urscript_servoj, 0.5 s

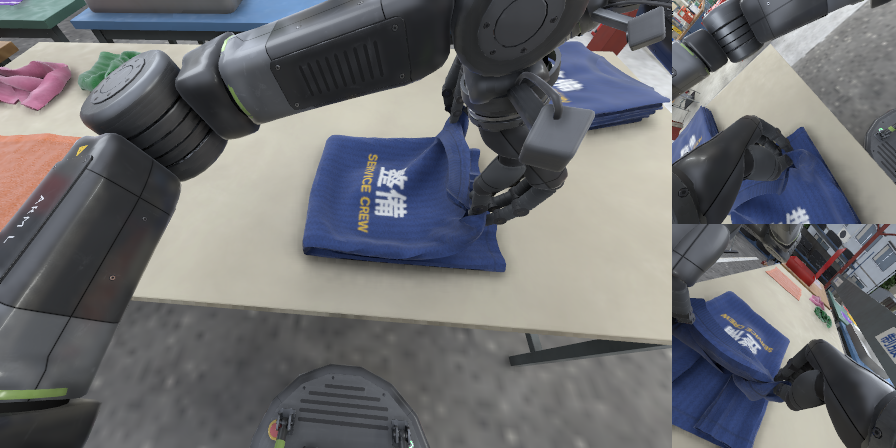R joints 104 39 -71 69 121 -83 -57, 597 -160 917, 1 14 -99, 1 99 14, 0, tips 16 38 124, 21 52 126, 3 48 125, -12 47 122, -28 49 109. L joints 108 0 -71 91 93 -82 2, 399 -154 916, 0 17 -99, 0 99 17, 0, tips 16 -45 123, 24 -58 125, 4 -52 125, -12 -49 122, -28 -51 109. Torso joints 136. Base. Head 5 44. Camera 193 5 1193, 53 6 -85, 8 -100 -2
servoj([1.8204, 0.6740, -1.2450, 1.2042, 2.1148, -1.4507, -0.9873]) # right
rq_move(255) # right
set_thumb([0.016, 0.038, 0.124]) # right
set_index([0.021, 0.052, 0.126]) # right
set_middle([0.003, 0.048, 0.125]) # right
set_ring([-0.012, 0.047, 0.122]) # right
set_little([-0.028, 0.049, 0.109]) # right
servoj([1.8826, -0.0016, -1.2412, 1.5910, 1.6312, -1.4242, 0.0406]) # left
rq_move(255) # left
set_thumb([0.016, -0.045, 0.123]) # left
set_index([0.024, -0.058, 0.125]) # left
set_middle([0.004, -0.052, 0.125]) # left
set_ring([-0.012, -0.049, 0.122]) # left
set_little([-0.028, -0.051, 0.109]) # left
set_torso([0.136])
set_base([0.000, 0.000, 0.0000])
set_head([0.0854, 0.7661])

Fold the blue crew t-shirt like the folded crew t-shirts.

servoj([1.6870, 0.7599, -1.2253, 1.2174, 2.1744, -1.3932, -1.1332]) # right
set_thumb([0.022, 0.081, 0.098]) # right
set_index([0.018, 0.023, 0.111]) # right
set_middle([0.006, 0.036, 0.118]) # right
set_ring([-0.012, 0.047, 0.121]) # right
set_little([-0.028, 0.050, 0.109]) # right
servoj([1.9770, -0.1260, -1.4807, 1.4559, 1.7140, -1.3174, 0.0203]) # left
set_thumb([0.022, -0.085, 0.097]) # left
set_index([0.019, -0.035, 0.114]) # left
set_middle([0.005, -0.041, 0.118]) # left
